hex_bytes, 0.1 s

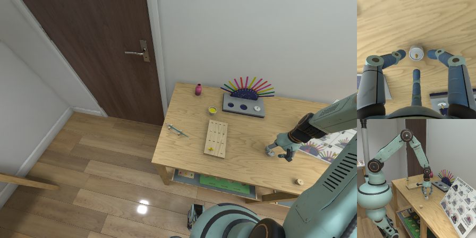R 497 701 263, 0 100 0, -56 0 83, 50, tips 0 -33 147, 29 17 146, -28 17 147. Base. Head 12 57. Camera 756, 0 84 54, 100 0 0

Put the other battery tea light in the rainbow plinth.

8017FE86B800800800A51800800800800800800800800800800800800800800
